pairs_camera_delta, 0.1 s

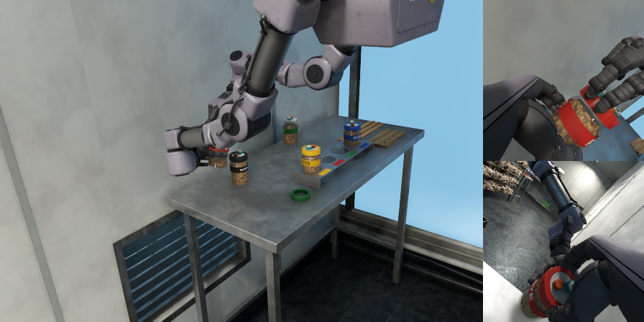R -63 -93 1384, -16 97 16, -56 5 -82, 57, tips 10 12 124, 24 83 125, 5 84 125, -12 43 56, -28 40 51. L -82 -29 1390, 78 2 63, 61 23 -76, 58, tips 15 -9 125, 24 -82 125, 5 -82 125, -14 -82 122, -34 -76 109. Base. Camera 687, -7 -92 -39

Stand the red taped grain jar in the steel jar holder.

R: position x=-1 y=-1 z=+0 rotation rx=-0.1 ry=-1.6 rz=+0.1 grip=-15 thumb thumb_x=+12 thumb_y=+44 thumb_z=-13 index index_x=-2 index_y=-21 index_z=-3 middle middle_x=+0 middle_y=-23 middle_z=-7 ring ring_x=+0 ring_y=+0 ring_z=+0 little little_x=+0 little_y=-1 little_z=+0 | L: position x=-1 y=+0 z=+1 rotation rx=+0.3 ry=-1.5 rz=-0.3 grip=-4 thumb thumb_x=+0 thumb_y=+1 thumb_z=+0 little little_x=+0 little_y=-1 little_z=+0 | base forward=+0 left=+0 turn_left=+0.0
